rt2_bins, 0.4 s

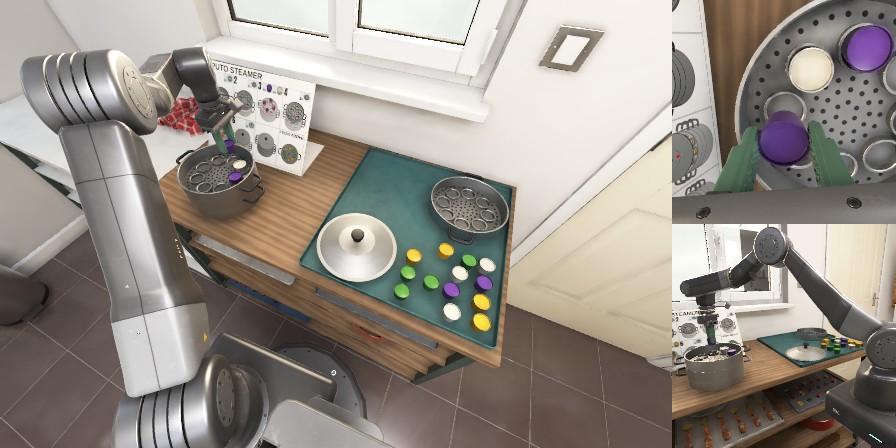R 415 -586 936, 0 0 -100, -5 100 0, 38. Base. Camera -142 -72 1446, 21 -55 -81, -93 -36 0

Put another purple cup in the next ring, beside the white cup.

0 129 129 113 128 128 128 177 128 128 128
